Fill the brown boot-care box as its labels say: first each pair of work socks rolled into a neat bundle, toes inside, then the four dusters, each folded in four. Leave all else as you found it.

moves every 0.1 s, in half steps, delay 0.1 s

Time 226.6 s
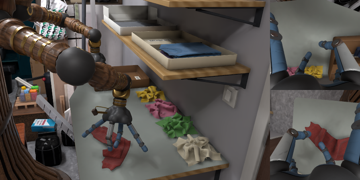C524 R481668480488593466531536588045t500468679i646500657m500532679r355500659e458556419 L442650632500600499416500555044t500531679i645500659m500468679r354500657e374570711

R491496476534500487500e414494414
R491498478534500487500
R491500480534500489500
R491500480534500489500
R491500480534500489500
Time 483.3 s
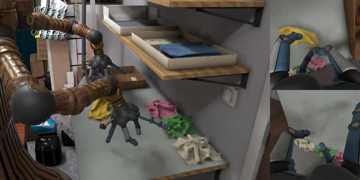C524 R507663491544590501520489597054t500463679i645500658m500537679r354500657e434575398 L458650617516599498450510586000t500500672i569498683m500482676r354500658e390581706

L495548544503498509500
L495544544503498509500
L493542545503498509500
L489538545501496508500
L485534544501496508500
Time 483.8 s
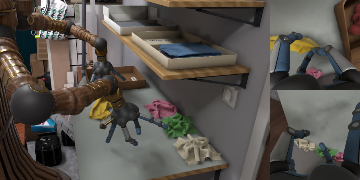C524 R507663491544590501520489597054t500463679i645500658m500537679r354500657e434575398 L456663630506600500447503585000t500500672i569498683m500482676r354500658e384583708

L479532543499496508500
L476528541499494508500
L482516526
hold
hold
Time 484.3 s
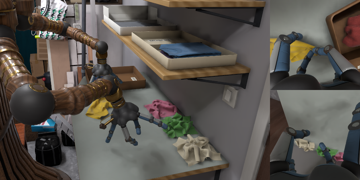C524 R506663491544590501520489597054t500463679i645500658m500537679r354500657e434575398 L452670640500600500444500583000t500500672i569498683m500482676r354500658e376585710

hold
hold
hold
R479494519502500502500
R462492539503500507500
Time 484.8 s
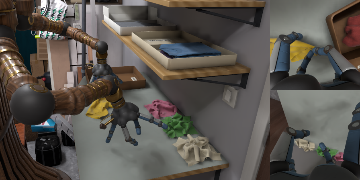C524 R506663491543590501520489597054t500463679i645500658m500537679r354500657e434575398 L452670639500600500444500583000t500500672i569498683m500482676r354500658e376585710

R454492548503500509500
R452494549502500510500
R450494551502498510500
R449492555504498511500e532508529
R444494560504498513500e536510532
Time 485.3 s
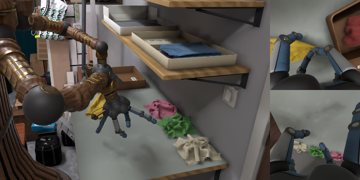C524 R493661505535594504520488597054t500463679i645500658m500537679r354500657e439578403 L452670639500600500444500583000t500500672i569498683m500482676r354500658e376585710

R440494564504498515500e537518538
R440496566504500515500e538522542
R439496568504500513500e539526548
R437498571502498514500e546524557
R437500569498498516500
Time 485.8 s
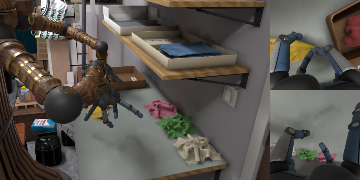C524 R476660524523597508521487597054t500463679i645500658m500537679r354500657e449583413 L452670639500600500444500583000t500500672i569498683m500482676r354500658e376585710

R441500568496500514500
R443500568494500513500
R446500563494500513500
R449502559496500514500
R453502556496500512500e532516572
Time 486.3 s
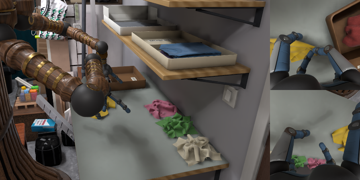C524 R460661543510599503522494597054t500463679i645500658m500537679r354500657e463590435 L452670640500600500444500583000t500500672i569498683m500482676r354500658e376585710

R456502552497500510500e528514569
R458502548497500510500e522516566
R463502543497500510500
R478502525
R491500507
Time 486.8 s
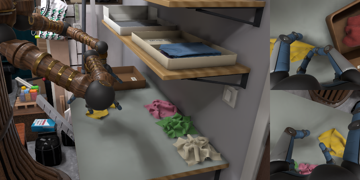C524 R449662557500600499523501597054t500463679i645500658m500537679r354500657e470595454 L452670640500600500444500583000t500500672i569498683m500482676r354500658e376585710

hold
hold
hold
hold
R502498510500488500500 L498498500494500497500
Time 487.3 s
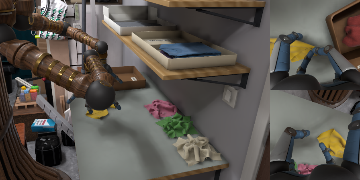C524 R448662557500600500523500597054t500463679i645500658m500537679r354500657e470595456 L452670640500600500444500583000t500500672i569498683m500482676r354500658e376585710

R507498523500478500500 L496496499489500494500
R508500529500476500500 L495496503485500494500e458508508
R507500531502474500500 L495496503483500493500
R510500530502474500500 L496496501481500493500
R508500529500472500500 L496494499481500491500
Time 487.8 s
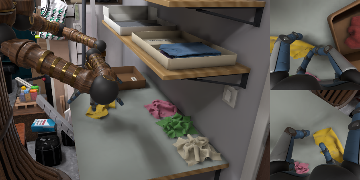C524 R451662564500600500502500600054t500463679i645500658m500537679r354500657e473593462 L451670640505599487445513582000t500500672i569498683m500482676r354500658e367587712

R509500532500470500500 L496494501481500491500
R509500534502468500500 L496496501481500493500
R509500534502468500500 L496498501481500493500
R511502532500466498500e513480536 L496498499483500493500
R509502534500464498500e512478538 L496496501485500494500
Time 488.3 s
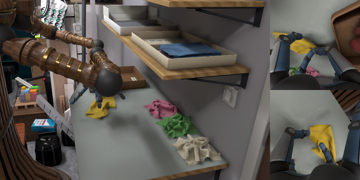C524 R454662574500600500471500596054t500463679i645500658m500537679r354500657e476589471 L451669640512594469446532578000t500500672i569498683m500482676r354500658e352593712

R509500534502464500500e509484536 L498496500487500494500
R509502532502464500500e507486533
R509502532502464500500 L498498498498500498500
R510504530500464500500
R508506527500466498500 L498498498
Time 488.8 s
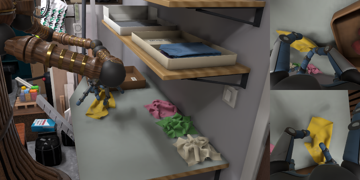C524 R457663584499600500439500579054t500463679i645500658m500537679r354500657e479584482 L451668640515591462448540575000t500500672i569498683m500482676r354500658e346597710

R506508525502468498500
R507508523502468500500
R507508521500470500500
R505508519500472498500
R504510517502474498500
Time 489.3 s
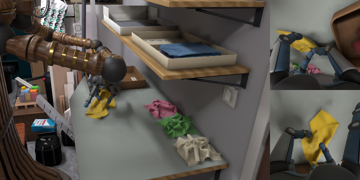C524 R459666591500600499418500557054t500463679i645500658m500537679r354500657e480583490 L451668640515591462448540575000t500500672i569498683m500482676r354500658e346597710

R504508517502474500500e501492520
R504508515500476500500
R504508513500478500500
hold
R500500500502496500500
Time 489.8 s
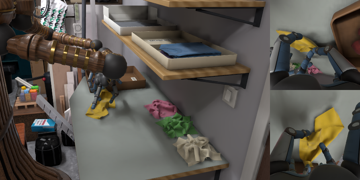C524 R461669596500600499407500536054t500463679i645500658m500537679r354500657e480581495 L451668640515591462448540575000t500500672i569498683m500482676r354500658e346597710

R498498498
hold
hold
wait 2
R499498496 L499498496
hold
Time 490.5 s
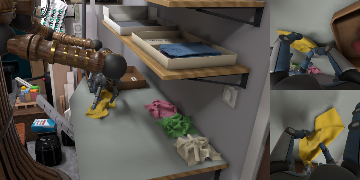C524 R461669596500600500407500535054t500463679i645500658m500537679r354500657e480581495 L451668640515591462448540575000t500500672i569498683m500482676r354500658e346597710

hold
hold
R500506502
R501514504501500504500
R503518507503500507500
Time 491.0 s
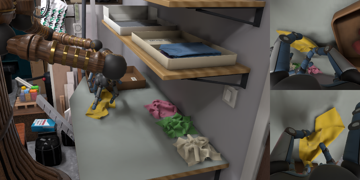C524 R461670596499600500406499535054t500463679i645500658m500537679r354500657e480582495 L451668640515591462448540575000t500500672i569498683m500482676r354500658e346597710

R505520505503502507500
R502522502503500505500
R500522500503500505500
R500522498
R500522498
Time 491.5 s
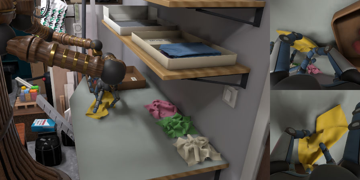C524 R462676598493600502407493536054t500463679i645500658m500537679r354500657e478587494 L451668640515591462448540575000t500500672i569498683m500482676r354500658e346597710

R498520500
R498516498e499504508
R498510498
R498502498
hold
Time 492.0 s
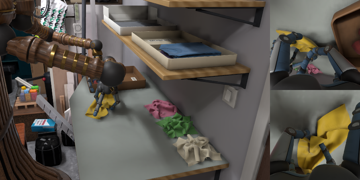C524 R462681598493600502407493536054t500463679i645500658m500537679r354500657e478589494 L451668640515591462448540575000t500500672i569498683m500482676r354500658e346597710

hold
Rt500502500m500497500
Rt500504500m500495500
hold
Rt500504500m500495500
Rt500504500m500495500
Rt500504500m500495500
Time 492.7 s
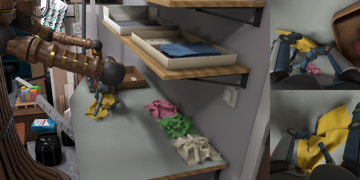C524 R462681598493600503407493536045t500468678i645500658m500532679r354500657e478589494 L451668640515591462448540575000t500500672i569498683m500482676r354500658e346597710

Rt500504500m500495500
Rt500504501m500494500
Rt500504501m500494500
Rt500505500m500494499
Rt500506499m500494499
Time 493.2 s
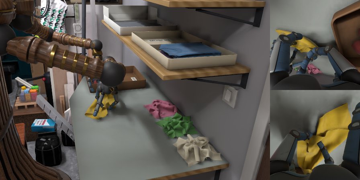C524 R462681598493600503407493536031t500474679i645500658m500525679r354500657e478589494 L451668640515591462448540575000t500500672i569498683m500482676r354500658e346597710

Rt500506500m500494500
Rt500505500
Rt500505500m500495500
Rt500506499m500494499
Rt500505500m500493499
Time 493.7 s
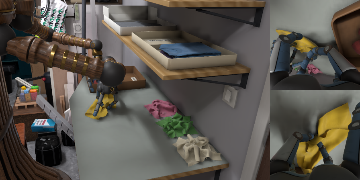C524 R462681598493600503407493536017t500482679i645500658m500519680r354500657e478589494 L451668640515591462448540575000t500500672i569498683m500482676r354500658e346597710

Rt500505500m500493499
Rt500505500m501493499
Rt500506499m501492498
Rm501497498
Rt500513493i499500501m500480489r501500501
